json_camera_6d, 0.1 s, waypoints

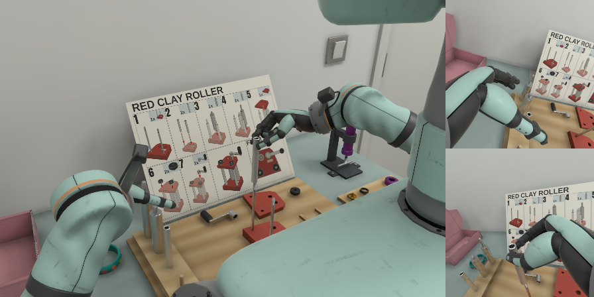R 70 -12 779, -75 66 -9, -47 -43 77, 2, tips 14 29 104, 14 49 105, 5 38 53. L -123 81 642, 57 20 80, 80 11 -59, 81, tips 13 10 103, 18 -89 104, 3 -89 105. Base. Camera 614, 0 -88 -48
{"right": {"position": [0.070, -0.012, 0.779], "rotation": [-0.468, -0.619, -0.631, -0.475, -0.426, 0.770], "gripper": 0.002, "thumb": [0.014, 0.029, 0.104], "index": [0.014, 0.049, 0.105], "middle": [0.005, 0.038, 0.053]}, "left": {"position": [-0.123, 0.081, 0.642], "rotation": [0.205, -0.974, 0.096, 0.799, 0.110, -0.591], "gripper": 0.081, "thumb": [0.013, 0.010, 0.103], "index": [0.018, -0.089, 0.104], "middle": [0.003, -0.089, 0.105]}, "base": [0.000, 0.000, 0.000]}

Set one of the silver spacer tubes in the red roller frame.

{"right": {"position": [0.069, -0.010, 0.780], "rotation": [-0.470, -0.616, -0.632, -0.475, -0.427, 0.769], "gripper": 0.001, "thumb": [0.015, 0.040, 0.100], "index": [0.015, 0.039, 0.102], "middle": [0.005, 0.038, 0.053]}, "left": {"position": [-0.122, 0.081, 0.642], "rotation": [0.205, -0.974, 0.095, 0.799, 0.110, -0.591], "gripper": 0.081, "thumb": [0.013, 0.010, 0.103], "index": [0.018, -0.089, 0.104], "middle": [0.003, -0.089, 0.105]}, "base": [0.000, 0.000, 0.000]}
